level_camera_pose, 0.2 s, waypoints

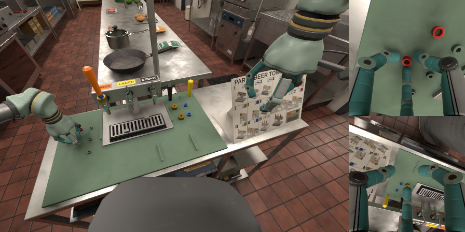R 229 237 272, 0 100 0, -99 0 -17, 45, tips 0 -31 146, 26 16 146, -26 15 146. L -456 556 350, 0 100 0, 20 0 98, 27, tips 0 22 147, 19 -11 146, -18 -11 147. Base. Head 0 48. Camera 1383, 0 74 67, 100 0 0
R557559318500600500401500483045t500500500i500500500m500500500 L386639337500600500520500598027t500500500i500500500m500500500 B500500500 E500500

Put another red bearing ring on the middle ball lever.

Rt500501500 L386639337500600500522500598018t500495500i496502500m504503500
